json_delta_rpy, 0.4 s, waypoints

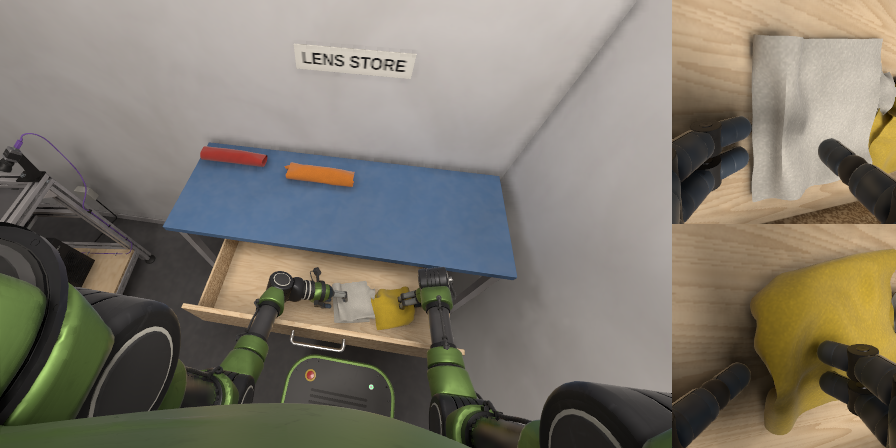R 405 -198 689, -7 33 -94, -21 92 34, 45, tips 0 -32 145, 12 30 146, -12 31 146. L 372 58 690, 10 -46 -88, 18 -86 47, 46, tips 0 32 146, 12 -30 147, -12 -31 147. Base. Camera 99 11 1670, 51 9 -86, 17 -99 0

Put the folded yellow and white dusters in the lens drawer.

{"right": {"position": {"x": -16.4, "y": 20.7, "z": 35.5}, "rotation": {"roll": 1.1, "pitch": 0.3, "yaw": -2.8}, "thumb": {"thumb_x": 0.0, "thumb_y": -0.2, "thumb_z": 0.0}, "index": {"index_x": 0.0, "index_y": -0.5, "index_z": -0.1}, "middle": {"middle_x": 0.0, "middle_y": 0.2, "middle_z": 0.0}}, "left": {"position": {"x": 0.1, "y": 0.0, "z": -0.1}, "grip": 0.37, "thumb": {"thumb_x": 0.0, "thumb_y": 0.2, "thumb_z": 0.0}, "index": {"index_x": 0.0, "index_y": -0.1, "index_z": -0.1}, "middle": {"middle_x": 0.0, "middle_y": -0.1, "middle_z": -0.1}}, "base": {"forward": -0.1, "left": -0.2, "turn_left": 0.0}}
